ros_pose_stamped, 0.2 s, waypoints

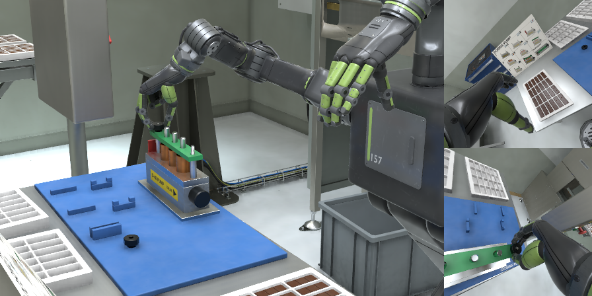R 411 -436 164, 0 0 -100, 77 -64 0, 19, tips 10 29 124, 25 60 125, 6 65 126, -10 43 56, -22 42 51. L 371 208 343, 0 0 -100, -100 0 0, 96, tips 15 12 123, 21 -106 124, 4 -106 125, -13 -107 122, -28 -104 102. Base. Camera 1030 991 625, -46 -83 -32, -87 49 -1
right_pose: {position: {x: 0.4106, y: -0.4364, z: 0.1639}, orientation: {x: 0.905, y: 0.426, z: 0.000, w: 0.002}}
right_gripper: {position: 0.0190}
right_thumb: {thumb_x: 0.0104, thumb_y: 0.0285, thumb_z: 0.1236}
right_index: {index_x: 0.0253, index_y: 0.0602, index_z: 0.1249}
right_middle: {middle_x: 0.0063, middle_y: 0.0649, middle_z: 0.1255}
right_ring: {ring_x: -0.0101, ring_y: 0.0427, ring_z: 0.0558}
right_little: {little_x: -0.0218, little_y: 0.0416, little_z: 0.0507}
left_pose: {position: {x: 0.3710, y: 0.2082, z: 0.3433}, orientation: {x: 0.708, y: -0.707, z: 0.000, w: 0.000}}
left_gripper: {position: 0.0960}
left_thumb: {thumb_x: 0.0150, thumb_y: 0.0120, thumb_z: 0.1231}
left_index: {index_x: 0.0211, index_y: -0.1056, index_z: 0.1242}
left_middle: {middle_x: 0.0040, middle_y: -0.1062, middle_z: 0.1253}
left_ring: {ring_x: -0.0126, ring_y: -0.1069, ring_z: 0.1215}
left_little: {little_x: -0.0282, little_y: -0.1044, little_z: 0.1022}
base: {forward: 0.0000, left: 0.0000, turn_left: 0.000}

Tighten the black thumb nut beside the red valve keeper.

right_pose: {position: {x: 0.4104, y: -0.4368, z: 0.1637}, orientation: {x: 0.908, y: 0.420, z: -0.001, w: 0.002}}
right_gripper: {position: 0.0050}
right_thumb: {thumb_x: 0.0115, thumb_y: 0.0305, thumb_z: 0.1235}
right_index: {index_x: 0.0247, index_y: 0.0589, index_z: 0.1248}
right_middle: {middle_x: 0.0064, middle_y: 0.0637, middle_z: 0.1255}
right_ring: {ring_x: -0.0103, ring_y: 0.0430, ring_z: 0.0556}
right_little: {little_x: -0.0211, little_y: 0.0408, little_z: 0.0514}
left_pose: {position: {x: 0.3710, y: 0.2082, z: 0.3433}, orientation: {x: 0.708, y: -0.707, z: 0.000, w: 0.001}}
base: {forward: 0.0000, left: 0.0001, turn_left: 0.000}
